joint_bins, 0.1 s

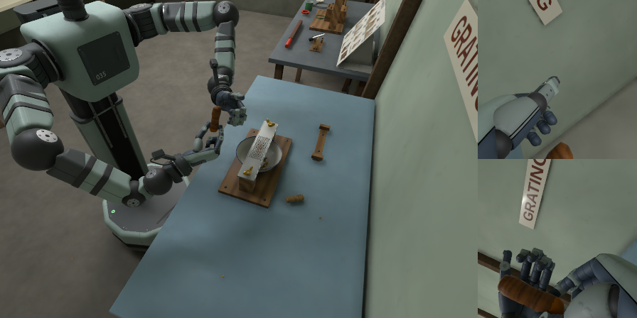R joints 87 27 45 73 -65 -16 39, 566 -5 284, -29 85 45, 91 39 -14, 9, tips 13 25 105, 13 55 105, 5 38 53, -9 36 48. L joints 101 36 49 104 -46 23 7, 582 3 338, 16 -95 25, -99 -16 4, 0, tips 54 -80 67, 19 -67 88, 4 -71 93, -11 -66 89. Torso joints 740. Base. Camera 918 -396 751, -38 54 -75, 81 58 1

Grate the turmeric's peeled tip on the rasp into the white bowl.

128 128 128 128 128 128 128 0 128 128 128 128 128 128 128 128 128 128 128 128 128 128 128 129 128 128 128 0 128 128 128 128 128 128 128 128 128 128 128 128 128 128 128 128
